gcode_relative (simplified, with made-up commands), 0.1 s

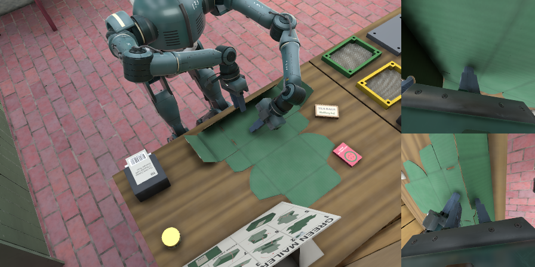R 457 2 82, 41 -1 -91, -91 3 -41, 32. L 536 6 18, -26 -55 -79, 96 -16 -21, 0. Base. Camera 970 -435 957, -49 24 -84, 57 82 -9

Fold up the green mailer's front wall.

T1 G91 G1 X-14.8 Y-13.0 Z-5.4 A0.2 B6.5 C0.3 S26.8
